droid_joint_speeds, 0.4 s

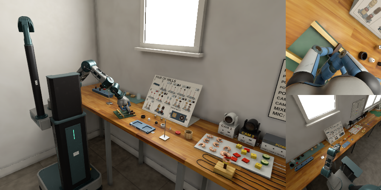R joints 85 72 38 97 -23 24 54, -327 -474 883, -13 -45 -88, -96 29 0, 12, tips 0 -15 158, -23 0 98, 0 16 158, 14 0 132. Torso joints 590. Base. Camera -1471 504 1558, 66 -67 -33, -71 -71 2

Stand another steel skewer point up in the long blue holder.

[0.00, 0.00, 0.00, 0.00, 0.00, 0.00, 0.00, 1.00, 0.000, 0.011, -0.006, 0.000, 0.000, 0.000, 0.000, -0.019, -0.008, 0.000, 0.000, 0.000, 0.000, 0.000, 0.000, 0.000]
